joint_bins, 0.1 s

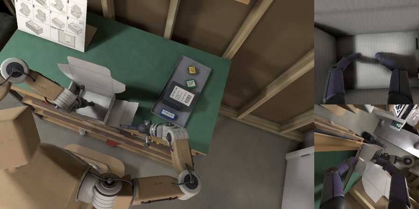R joints 54 68 -68 101 -48 38 10, 333 -224 91, -3 87 -49, -42 43 80, 51, tips 0 -35 146, 0 32 147. L joints 97 -10 -119 95 -67 -21 -73, 406 37 19, 43 1 -90, 2 -100 -1, 45, tips 0 30 146, 0 -31 147. Torso joints 491. Base. Camera 39 -371 1230, 37 3 -93, 32 -94 9

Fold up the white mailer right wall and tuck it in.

129 130 126 132 131 128 97 99 128 129 128 128 128 128 128 128 128 128 128 128 128 60 128 128 128 128 128 128 128 128 128 128
